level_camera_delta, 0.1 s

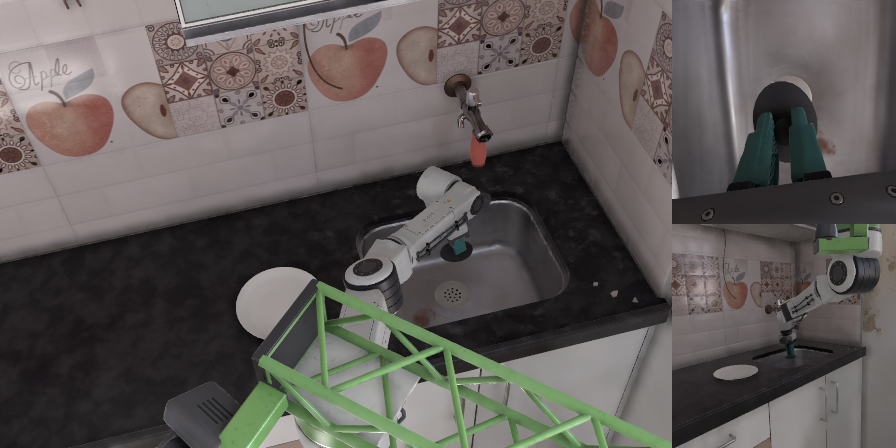R 178 1499 1226, 22 97 9, 36 0 -93, 16. Camera 2326, -5 75 66, 100 7 0

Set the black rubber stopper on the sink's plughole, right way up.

R501521500500500500497
